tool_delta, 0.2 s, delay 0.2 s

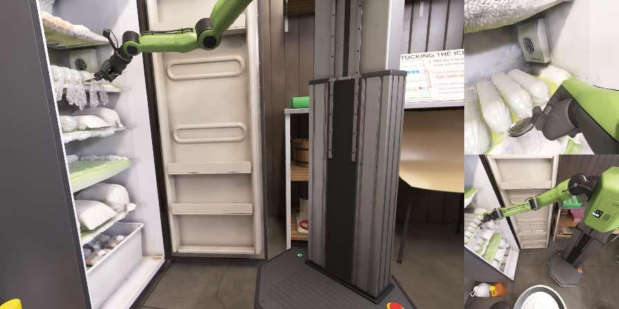R -538 -136 1036, -69 70 -19, -31 -6 95, 0, tips 34 59 108, 19 42 115, 6 38 74, -10 38 58. Base. Camera 882, -1 19 98, 100 5 0

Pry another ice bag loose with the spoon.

R499499500498494500500t490496504i500499499m500500498 B500500500
